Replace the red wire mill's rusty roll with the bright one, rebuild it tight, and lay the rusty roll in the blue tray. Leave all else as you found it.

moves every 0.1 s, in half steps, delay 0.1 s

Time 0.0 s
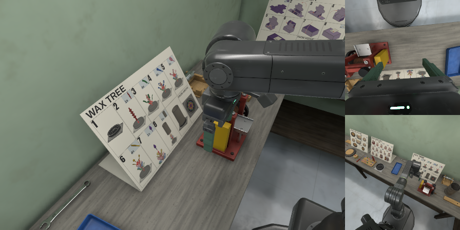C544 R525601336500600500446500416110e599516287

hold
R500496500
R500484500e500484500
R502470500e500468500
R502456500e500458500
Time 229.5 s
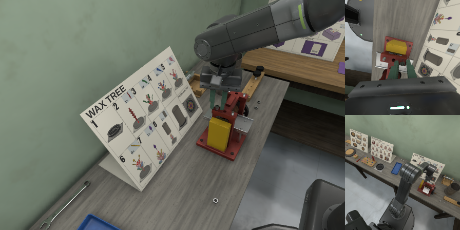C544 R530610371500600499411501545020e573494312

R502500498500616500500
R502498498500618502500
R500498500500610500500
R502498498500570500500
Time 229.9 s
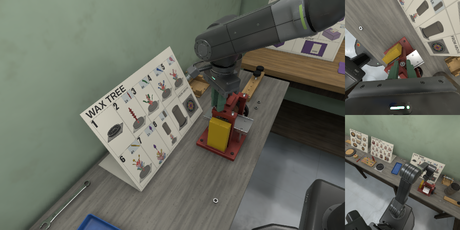C544 R530610371500600500476500597020e574494312

hold
hold
hold
R500500500500500500486
hold
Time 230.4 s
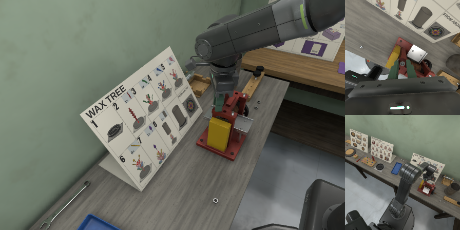C544 R531610371500600500496500600020e573494312

hold
R502498498
hold
hold
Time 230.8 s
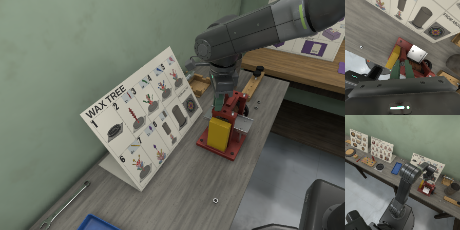C544 R530610371500600500497500600012e573494312

R502498498502474500500
R502498498502428500500
R502498498500394500500
R502498498500384500500
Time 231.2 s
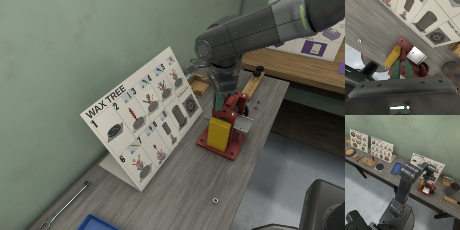C544 R530610371500600500463500593012e574494312

R502498498500382500500
R502498498500382500500
R502498498500382500500
R502498498500384500500
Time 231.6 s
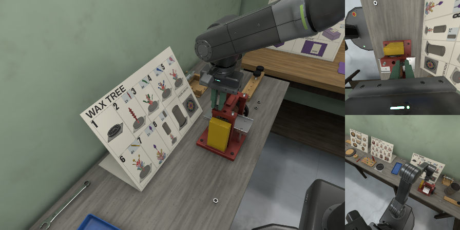C544 R530610371500600500405500531012e574494312

R502498498500384500500
R502498498500382500500
R502498498500382500500
R502498498500382498500
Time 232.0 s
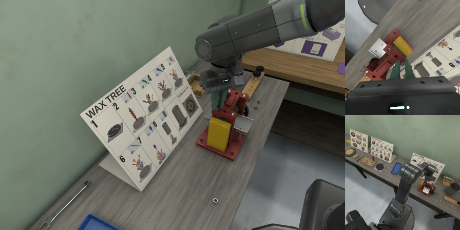C544 R530610371500600500415500447012e574494312

R502498498500382498500
R502498498500382500500
R502498498500382500500
R502498498500382500500
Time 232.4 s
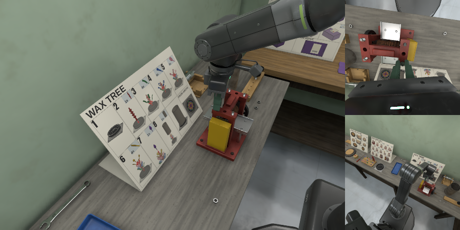C544 R530610371500600500486500401012e574494312

R502498498500382500500
R502498498500384500500
R502498498500384500500
R502498498500382500500
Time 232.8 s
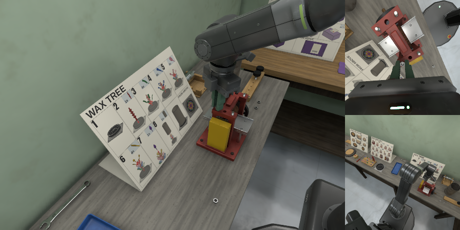C544 R530610371500600500566500425012e573494312

R502496498500382500500
R502496498500382500500
R502494498500382502500
R502492498500382502500
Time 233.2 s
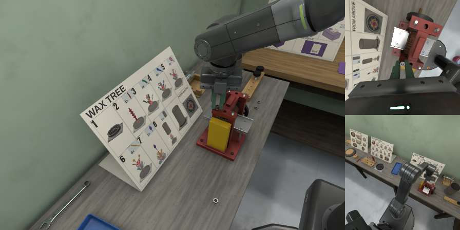C544 R530610371500600500600500503012e574494312

R502492498500408500500
R500498500500456500500
R500500500500488500500
hold
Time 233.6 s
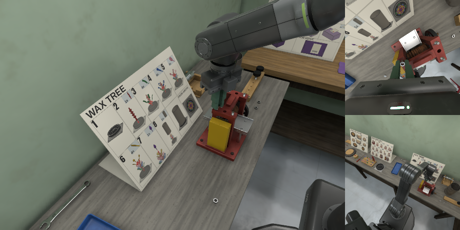C544 R530609371500600500585500553012e574494312

hold
R502488498
R500478496500504500500
R493472490500516500500
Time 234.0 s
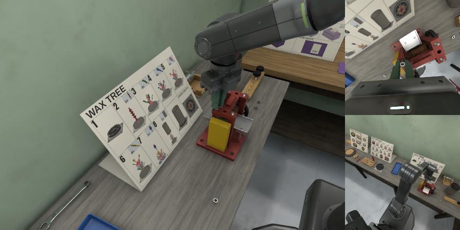C544 R530608371500600500585500553012e575494311

R483476481500534500500
R468492466500562500500
R455512452500584500500
R449530447500596500500
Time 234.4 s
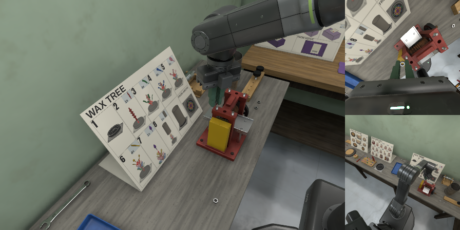C544 R527604367500600500596500529012e575493308

R447540445500602500500
R447546445500604500500
R447548445500606502500
R449554445500606502500
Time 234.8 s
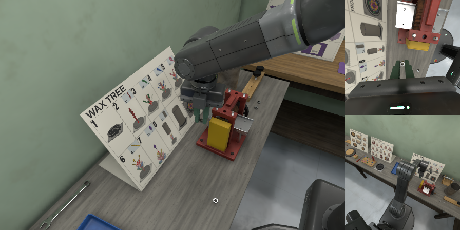C544 R515612356501600500590499457012e567495306

R449558445500604500500
R447562445500604500500
R447564447500604502500
R449570447500602502500
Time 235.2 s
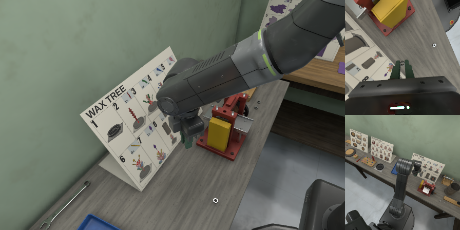C544 R502627342501600500525500403012e552502304

R453572448498598502500
R460572456498586502500
R468568466500570502500
R481556477500544500500
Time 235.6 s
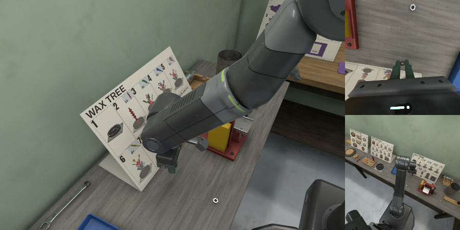C544 R492643332500600500460500409012e538511303

R491542488500520500500
R498530498
R502524500
hold
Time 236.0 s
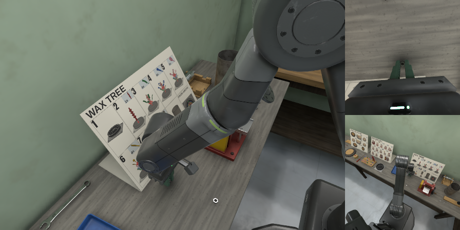C544 R490651330500600500447500415012e533516303

hold
R502498500
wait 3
R502498502
hold
hold
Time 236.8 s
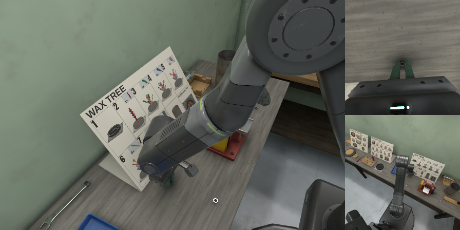C544 R490653330500600500447500415012e532516303

hold
R502500500500502500510
R502500500500502500508
R502498500
hold
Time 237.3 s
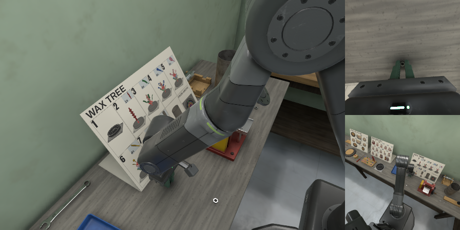C544 R490653330501600500446500416012e532516303

hold
hold
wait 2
R504480500500500502522
R506460502500502502500
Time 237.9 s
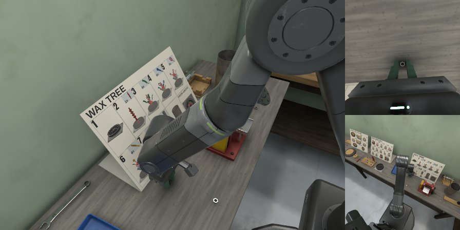C544 R490651330500600500446500416020e533515303

R513438509500508500500
R521424519500516500500
R536414532500530500500
R548412544500540500500
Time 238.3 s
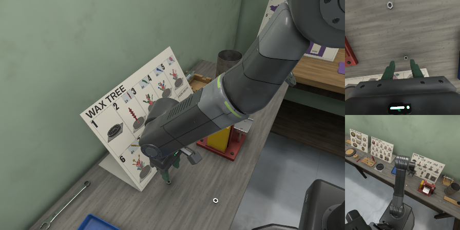C544 R495636334500600500436500423042e545506303

R559418551500548500500
R565426557500554500500
R567432561500558500500
R569436562500560498500
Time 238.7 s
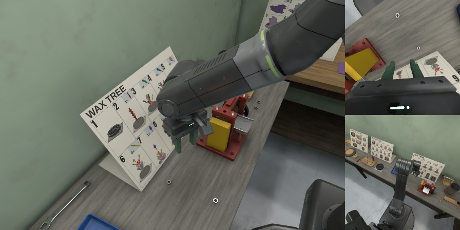C544 R508620346499600500412499453042e561497305

R573442564500560498500
R576446568502562500500
R578452570502564500500
R580458570500566498500
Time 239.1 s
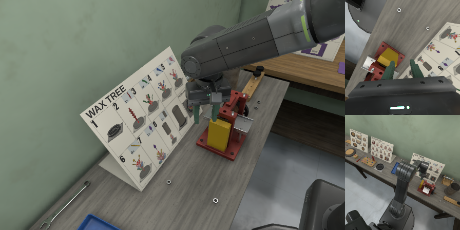C544 R524608361499600500400499498042e574493307

R580468570500568498500
R578478568500566500500
R565498557500556500500
R548516544502542498500
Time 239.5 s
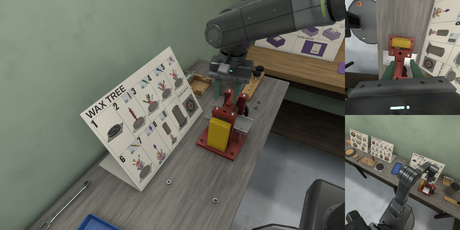C544 R540604375499600499410499544042e580492311

R527534525502522498500
R510544507502508500500
R504544500
R502534498500500500460
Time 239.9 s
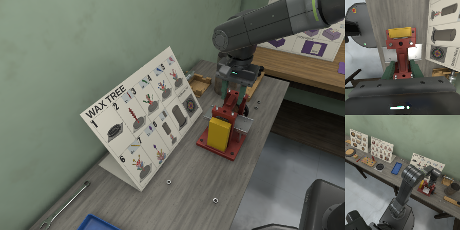C544 R543611378500600500415500553042e578494315

R500518498500500500460
R500506498500500500460
hold
R502498498500500500470
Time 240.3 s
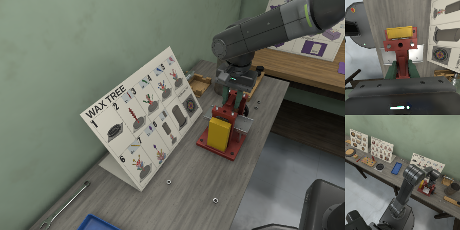C544 R543615379500600500415500553027e576495317

hold
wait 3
R500484498
R500470498
R500454498
